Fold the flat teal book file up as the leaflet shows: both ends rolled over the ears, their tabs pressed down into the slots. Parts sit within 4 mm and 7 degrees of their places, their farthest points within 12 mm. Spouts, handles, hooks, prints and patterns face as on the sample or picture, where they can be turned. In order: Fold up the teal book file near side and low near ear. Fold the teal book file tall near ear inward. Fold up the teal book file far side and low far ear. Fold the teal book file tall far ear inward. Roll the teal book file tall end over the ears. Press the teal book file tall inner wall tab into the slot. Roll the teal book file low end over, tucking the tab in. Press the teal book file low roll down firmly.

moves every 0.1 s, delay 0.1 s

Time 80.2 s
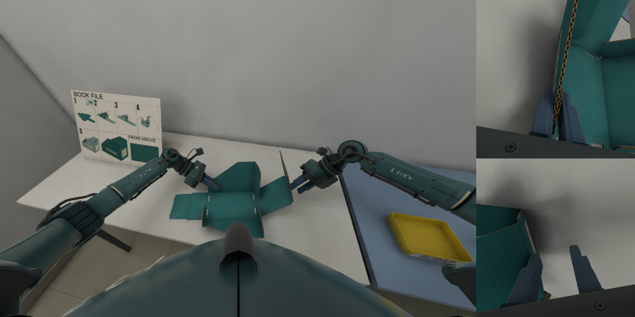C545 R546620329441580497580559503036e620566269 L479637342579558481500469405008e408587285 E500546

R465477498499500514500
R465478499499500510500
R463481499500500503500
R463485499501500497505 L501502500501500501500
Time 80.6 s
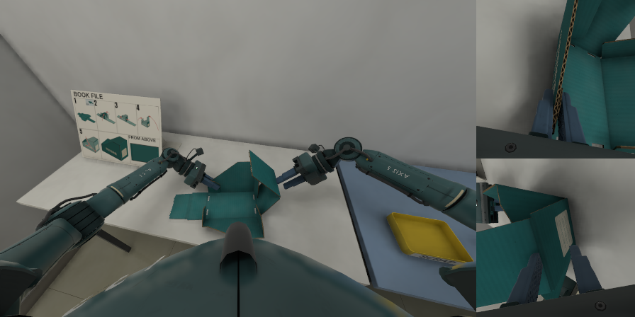C545 R531610328428569497569573503036e617569273 L479637342579558481500469405008e408587285 E500546

R466493499501500491500 L501501499506500501500
R471500499500500487513 L501501497512500501500
R476507499500500484500 L501501496515500501500
R481512499501500482506 L500501496515499501500
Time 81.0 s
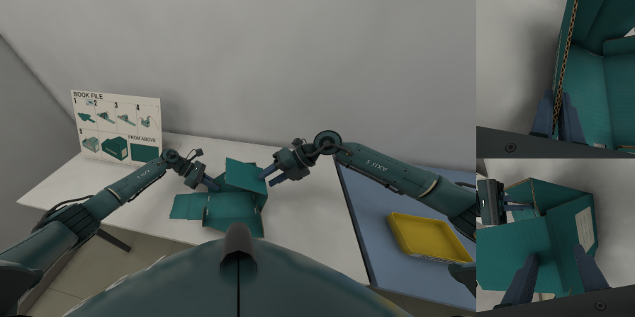C545 R518608328438578497578562503049e608568284 L479636342579560487500479402008e404588282 E500546

R486515500501500482500 L500502496515499501500
R489516500501500482504e474494525 L500502497514500501500
R491517500501501482500 L500502498509500501500
R493517500501501481500
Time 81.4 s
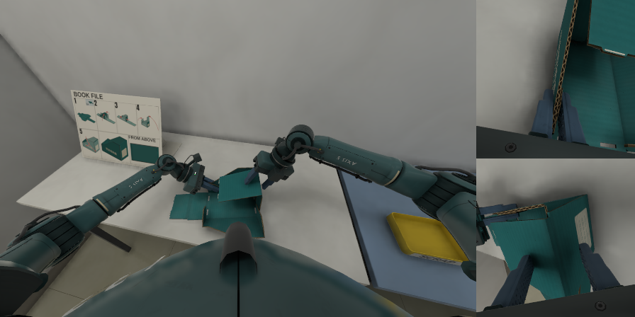C545 R512614328460592498592540504059e598567294 L479637340578562499500499400008e400589276 E500546

R496517500501500481500
R500517500501500481491
R503517500501500482500
R505517500500500483490
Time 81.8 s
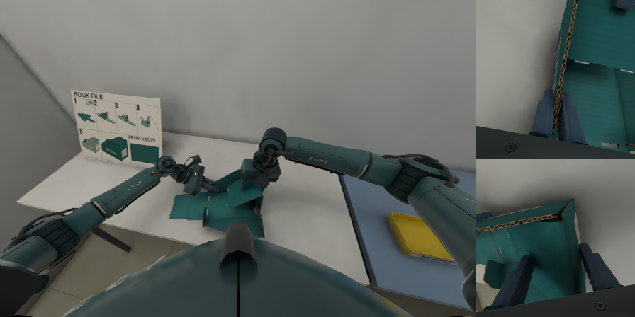C545 R511621327487599500599513504051e587566301 L479637340578562500500500400008e400589276 E500546

R507516501500500487485
R508514501500500492490
R508511501500500498484
R508509501500500501473
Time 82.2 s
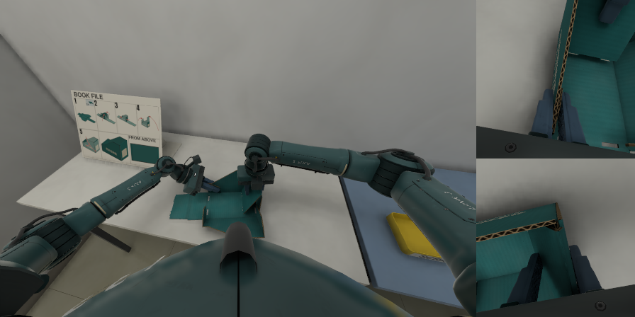C545 R513626328502600500600498505035e583566303 L479637340578562500500500400008e400589276 E500546

R508505500
R506504500500500501500
hold
hold
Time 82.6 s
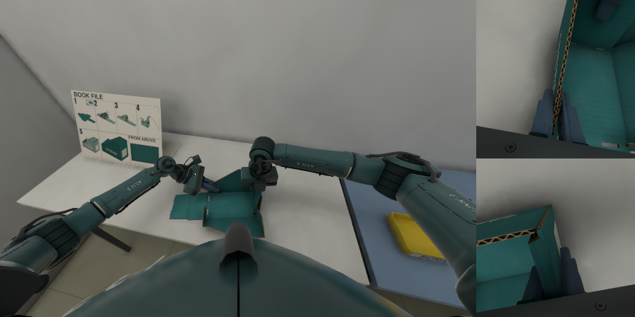C545 R516628328499600500600501505012e586566302 L479637340578562500500500400008e400589276 E500546

hold
hold
hold
hold
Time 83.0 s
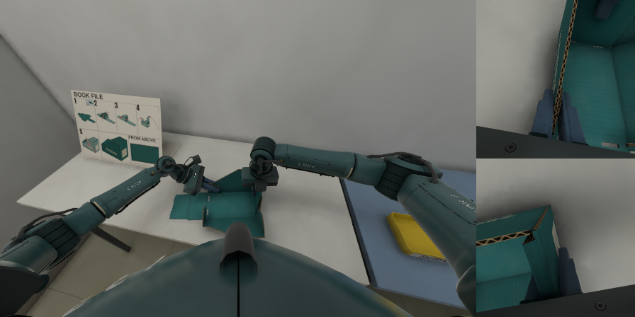C545 R516628328500600500600500505009e586566302 L479637340578562500500500400008e400589276 E500546

hold
hold
hold
hold
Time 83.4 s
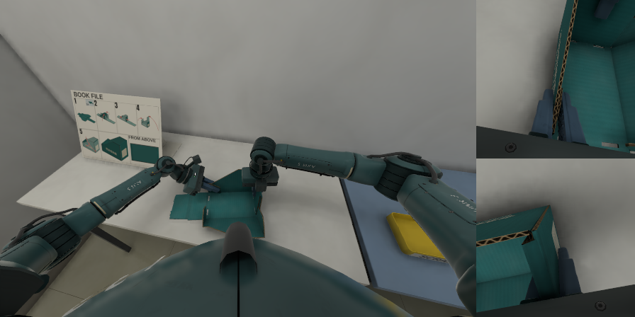C545 R516628328500600500600500505009e586566302 L479637340578562500500500400008e399589276 E500546

hold
hold
hold
L500500500500500500500
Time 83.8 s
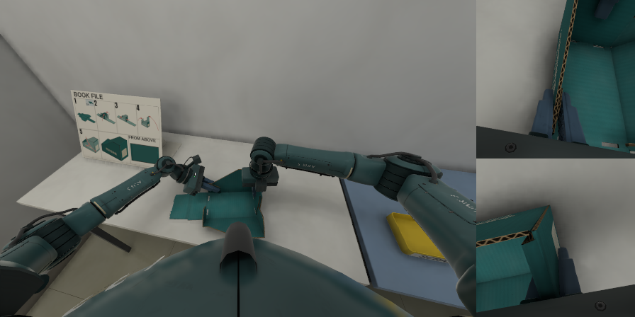C545 R516628328500600500600500505009e586566302 L479637340578562500500500400008e400589276 E500546

hold
hold
hold
hold
R499501500 L500501500500500500540
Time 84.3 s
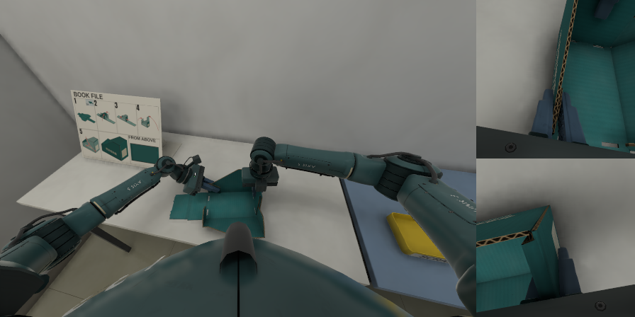C545 R516628328500600500600500505009e586566301 L479637340578562500500500400008e399589276 E500546

R499501500500500501500 L500502500500499500540
L500502500500498500540
L500500501500498500537
L500500501500498500500
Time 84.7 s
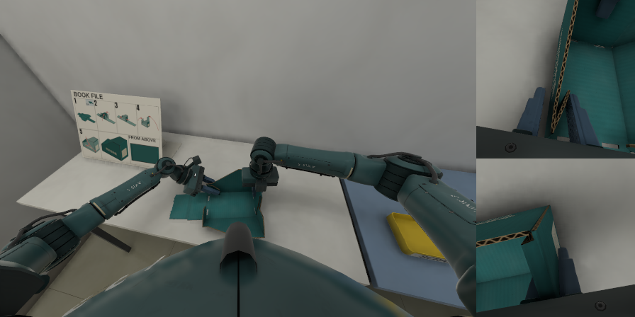C545 R516628328500600500600500505009e586566301 L479637340578562501502500400037e399589276 E500546

L500499501500498499500
L499494500500498499500
L497487500
L491480500501499500500
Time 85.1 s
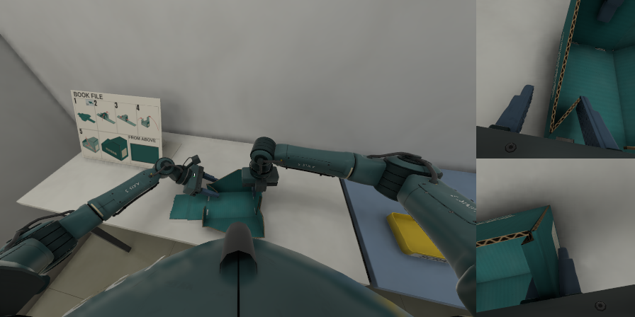C545 R516628328500600500600500504009e586566301 L479635340579562503504500400056e398589275 E500546

L485475500
R500500500 L476471499
L469471497
L466473492
